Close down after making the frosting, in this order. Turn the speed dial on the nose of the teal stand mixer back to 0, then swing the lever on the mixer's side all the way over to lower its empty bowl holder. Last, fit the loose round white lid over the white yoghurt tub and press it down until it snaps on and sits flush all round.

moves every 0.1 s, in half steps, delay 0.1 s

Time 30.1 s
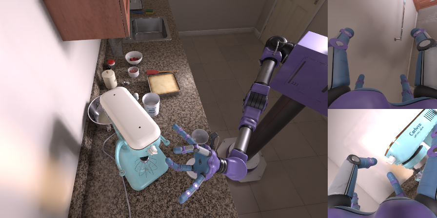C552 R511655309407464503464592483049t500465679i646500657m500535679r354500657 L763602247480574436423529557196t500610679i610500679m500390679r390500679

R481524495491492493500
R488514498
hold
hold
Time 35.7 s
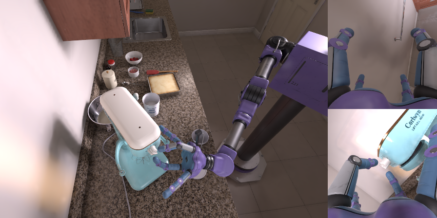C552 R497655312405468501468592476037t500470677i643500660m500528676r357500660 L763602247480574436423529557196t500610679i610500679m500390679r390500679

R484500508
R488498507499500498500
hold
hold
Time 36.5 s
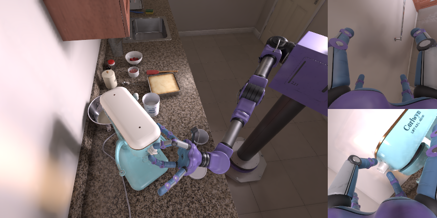C552 R495655313405469501470592476046t500467679i646500658m500533679r354500658 L763602247480574436423529557196t500610679i610500679m500390679r390500679

Rt500512500m500488500
Rt500512500m500487500
Rm500493499
Rt500503497i498500502m500494496r502500502
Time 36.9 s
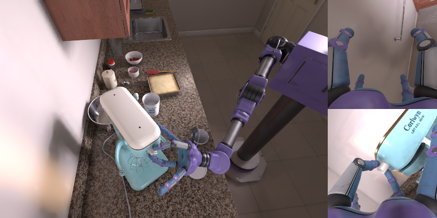C552 R495655313405469501469592476025t500477680i646500658m500523680r354500658 L763602247480574436423529557196t500610679i610500679m500390679r390500679

Rt500508494i493500506m500487491r507500506
Rt500513491i492500506m500480487r508500506
R500500500t500514492i492500506m500482489r508500506
Rt500514492i492500506m500482490r508500506
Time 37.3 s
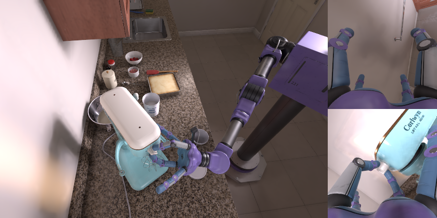C552 R494655313405469501470592476023t500478678i638500664m500521677r362500664 L763602247480574436423529557196t500610679i610500679m500390679r390500679

Rt500514493i492500505r508500505
Ri492500505r508500505
Ri492500505r508500505
Ri492500505r508500505
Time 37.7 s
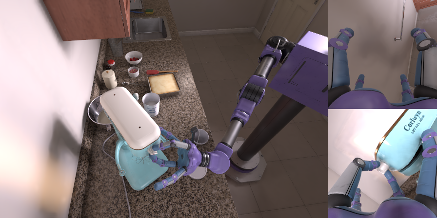C552 R495655313405469501470592476023t500478678i629500670m500521677r371500670 L763602247480574436423529557196t500610679i610500679m500390679r390500679

Ri492500505r508500505
Ri491500505m501482490r509500504
Rr508500504
hold
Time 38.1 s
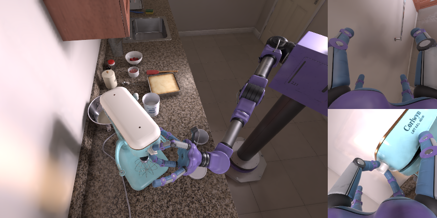C552 R495655313405469501470592476023t500478678i625500672m499521678r381500675 L763602247480574436423529557196t500610679i610500679m500390679r390500679

Ri491500504r503500502
hold
hold
hold
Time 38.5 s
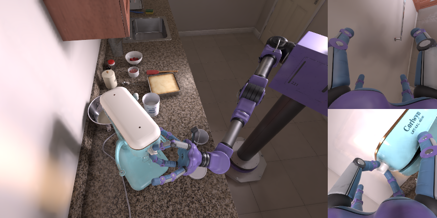C552 R495655313405469502470592476023t500478678i624499673m499521678r384500677 L763602247480574436423529557196t500610679i610500679m500390679r390500679

hold
hold
hold
R499500498501500497500
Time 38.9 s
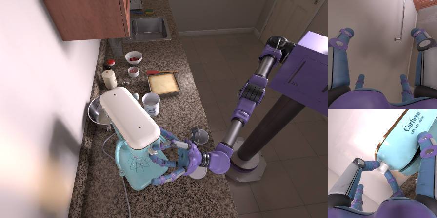C552 R495655314405469502470592476023t500478678i623499673m499521678r384500677 L763602247480574436423529557196t500610679i610500679m500390679r390500679

R499500498505502491500
R501498497511504485500
R501498497516508476500
R501496497519508473500
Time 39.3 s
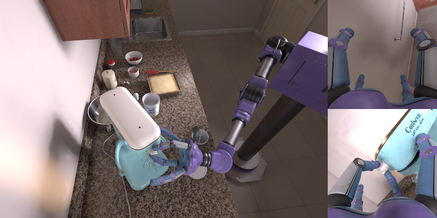C552 R495655313402479504479596484023t500478678i618500675m499521678r384500677 L763602247480574436423529557196t500610679i610500679m500390679r390500679

R501496497522508470500i497500502m503481489
R501496497522506468500
R501496497522504468500
R500494500522500470500
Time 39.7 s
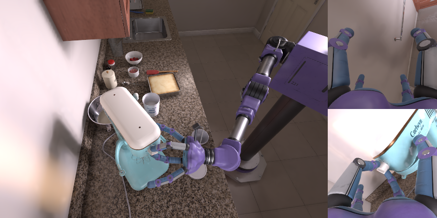C552 R495655313400501507501600500023t500478678i616500677m500521678r384500677 L763602247480574436423529557196t500610679i610500679m500390679r390500679

R500494500524496467500
R500494500522494468500
R500494500521492470500
R498494501521490470500t500514492m501482491
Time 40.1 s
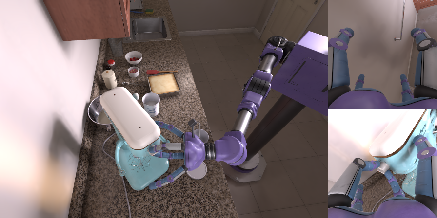C552 R495655313402520505520597515023t500478678i616500677m501520677r384500677 L763602247480574436423529557196t500610679i610500679m500390679r390500679

R498494501518490474500
R500498500511492483500
R499500498m504481489
hold
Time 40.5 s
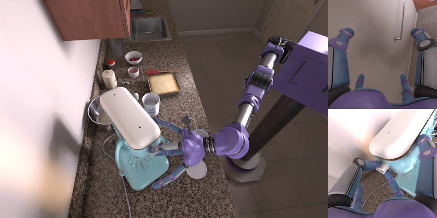C552 R495654314406534503533591525023t500478678i621504675m498521678r384500677 L763602247480574436423529557196t500610679i610500679m500390679r390500679

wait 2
Rt500512493i496497502m504485491
Rt500505498i498499501m502493497
Rt500499500i499500500m500501500
Rt500497500i499500500m500503500
Rt500496500i500499500m500505500
Rt500489500i507497496m501512500r487500493
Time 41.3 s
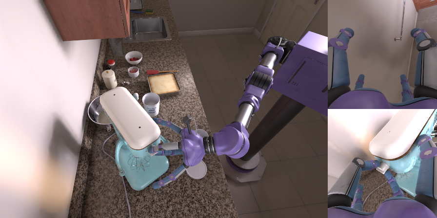C552 R495654314406534503533591526027t500476679i621504674m499522679r384500677 L763602247480574436423529557196t500610679i610500679m500390679r390500679

Ri515496492r483500491
Rt500494500i517495489r483500490
Rt500499500i517498488r484500489
Ri507500494r486500489
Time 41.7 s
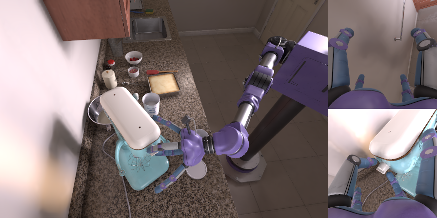C552 R495654313406534502533591526048t500465679i636500666m499533679r370500669 L763602247480574436423529557196t500610679i610500679m500390679r390500679

Ri509501492r489500491
Ri504500496
Ri503500497r497500497
Rr498500499
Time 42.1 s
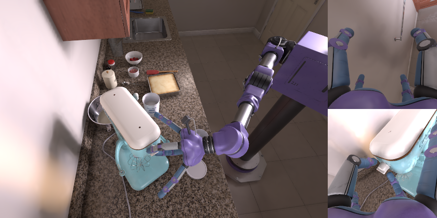C552 R495654313406534502533591526048t500466679i645500658m500534679r356500659 L763602247480574436423529557196t500610679i610500679m500390679r390500679

hold
Rt500496500m500504500
R511498496t500484500m500516500
R525494488t500476500m501527500
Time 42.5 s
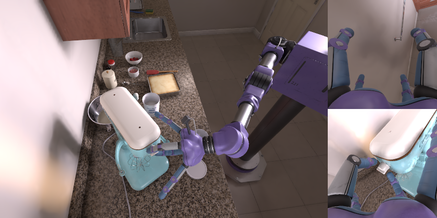C552 R495654313406534502533591526050t500465679i646500658m499535679r353500657 L763602247480574436423529557196t500610679i610500679m500390679r390500679

R543490479t500467500m501536500
R553486475t500466500m500536500
R552490486497502499500
R547494499494500496500t500487500
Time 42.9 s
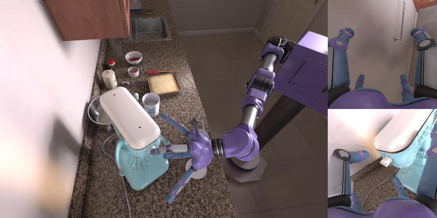C552 R503652309406534502533591526119t500430679i646500658m500569679r354500658 L763602247480574436423529557196t500610679i610500679m500390679r390500679

R540498510491500495500
R541498512492500497500
R540500519492502497500
R537504535489500494500
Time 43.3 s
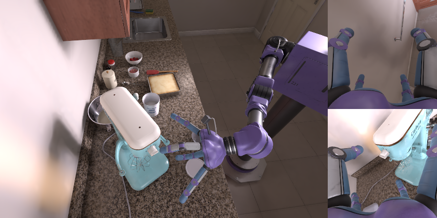C552 R514651310407537499536591521145t500417679i646500658m500582679r354500658 L763602247480574436423529557196t500610679i610500679m500390679r390500679

R532506550486498492500
R530506559486498491500
R525510570486498491500
R519512581485498489500
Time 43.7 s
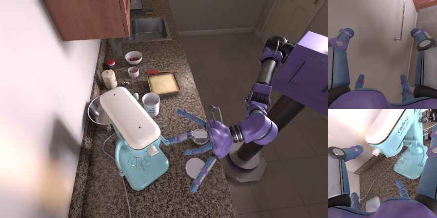C552 R520652319409542494540590513145t500417679i646500658m500582679r354500658 L763602247480574436423528557196t500610679i610500679m500390679r390500679

R506516592483496489500
R490518601480494488500
R473520601480494488500
R460520600479496489500
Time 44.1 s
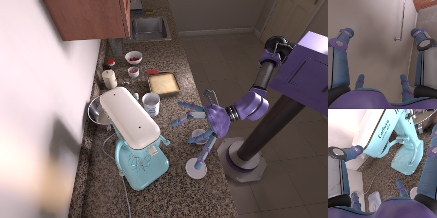C552 R522656340414547482548588502145t500417679i646500657m500582679r354500658 L763602247480574436423528557196t500610679i610500679m500390679r390500679

R451518594481496490500
R446516592483494489500
R443514591484494487500
R444514588486496486500
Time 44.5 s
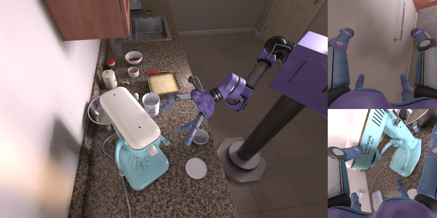C552 R512660359418550472554584491145t500417679i646500657m500582679r354500658 L763602247480574436423528557196t500610679i610500679m500390679r390500679

R446512588488496485500
R446512588487496484500
R447514585486496482500
R450518580483496479500
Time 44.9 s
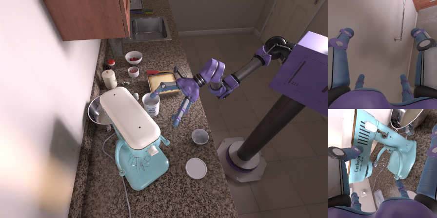C552 R501663378424555465562577485145t500417679i646500657m500582679r354500658 L763602247480574436423528557196t500610679i610500679m500390679r390500679

R455516567481494479500
R464512546483494485500
R472508528487494488500
R479504517488496492500
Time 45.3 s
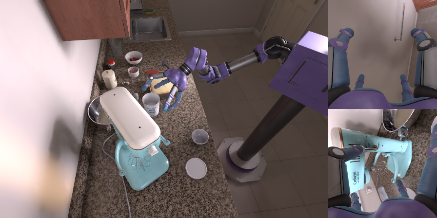C552 R493666390433559455572566479145t500417679i646500657m500582679r354500658 L763602247480574436423528557196t500610679i610500679m500390679r390500679

R485504512491498495500
R493502505
R498500501
hold
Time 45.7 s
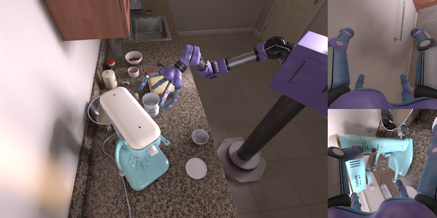C552 R491667392435559451574562476145t500417679i646500657m500582679r354500658 L763602247480574436423528557196t500610679i610500679m500390679r390500679

hold
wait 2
Rt500496501i496500504m500504501r504500504
Rt500488501i485500511m500512501r515500511
Rt500481501i473500518m500521501r527500517
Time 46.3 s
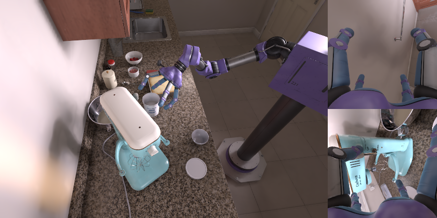C552 R491667392435559451574563476147t500416679i646500658m500583679r355500658 L763602247480574436423529557196t500610679i610500679m500390679r390500679

Rt500478499i470500517m500521500r531500517
Rt500487499i477500511m500516499r523500511
Rt500492499
Rt500495499
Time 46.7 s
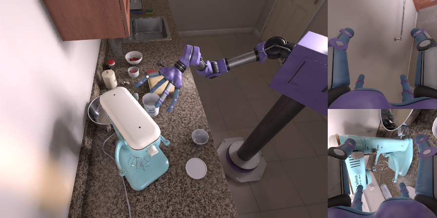C552 R491667392435559451574563476195t500393679i613500678m500609679r388500678 L763602247480574436423529557196t500610679i610500679m500390679r390500679

Rt500497500
Rt500506500i494500501m500495500r505500501
R494502496t500514500i487500500m500488500r512500500
R487504490i488500500r512500500
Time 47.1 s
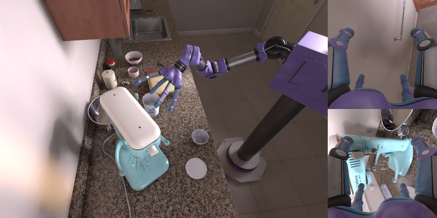C552 R491667392435559451574563476194t500393679i607500679m500607679r393500679 L763602247480574436423529557196t500610679i610500679m500390679r390500679

R486504486t500509499i489500499m500490499r510500499
R487504488t500505500i489500500m500490500r511500500
R485504489t500505500i488500500m500489500r511500500
R485504489t500506500i494500500m500489500r511500500
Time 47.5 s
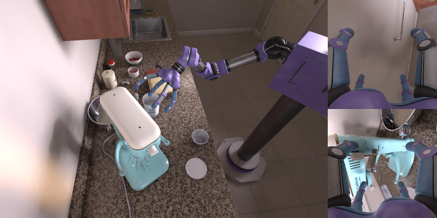C552 R487668389435559451574563477167t500405679i591500679m500593679r408500679 L763602247480574436423529557196t500610679i610500679m500390679r390500679

R485504489t500507500i495500500m500496500r504500500
R485502489t500508500i496500500m500496500r504500500
R485504489t500499500m500497500r503500500
R487504488t500505501i484500500m500484500r516500500
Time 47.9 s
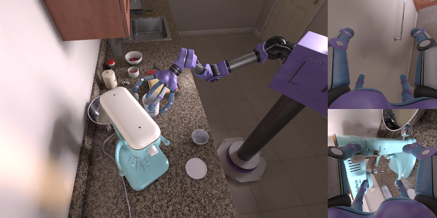C552 R484668387435559451575562477151t500414679i584500679m500585679r415500679 L763602247481574436423529557196t500610679i610500679m500390679r390500679

R485504489t500503500i499500500m500498500r501500500
R487502488i496500500m500496500r503500500
R498500484i507500500m500507500r493500500
R513498478
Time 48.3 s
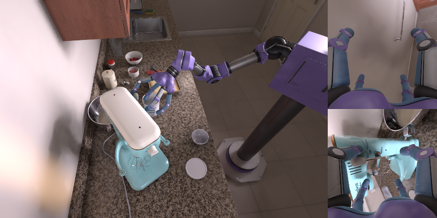C552 R481669384435559451574562477142t500417679i578500679m500578679r421500679 L763602247481574436423529557196t500610679i610500679m500390679r390500679

R524494469
R530494460
R537498451497498499500t500503500
R543504445t500505500
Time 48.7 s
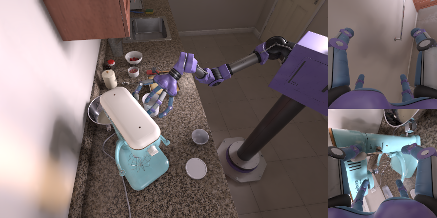C552 R485669380435559452574562475150t500413679i582500679m500583679r418500679 L763602247480574436423529557196t500610679i610500679m500390679r390500679

R541518445t500506500 L502500499
R537528451t500508500 L497500499
R534538456500498500500t500509501
R530546462t500510501
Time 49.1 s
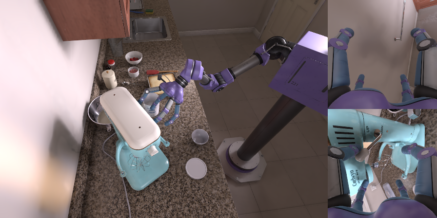C552 R493673368435558451575562475151t500412678i583500679m500583679r417500679 L763602247481574436423529557196t500610679i610500679m500390679r390500679

R524552469499498498500t500511501 L502500499
R518552476t500512501
R513546484499498498500t500512500
R509540490t500512500
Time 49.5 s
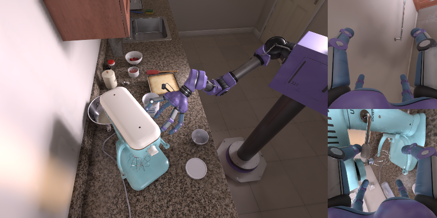C552 R497682362436558450575561475149t500414679i583500679m500583679r417500679 L763602247480574436423529557196t500610679i610500679m500390679r390500679

R506532493t500512500
R505528496499500496500
R501518497
R500514500t500507500
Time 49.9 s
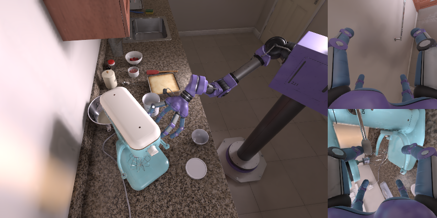C552 R499686361436558449575561475144t500419679i583500679m500583679r417500679 L763602247480574436423528557196t500610679i610500679m500390679r390500679

hold
hold
R510504509
R523496519
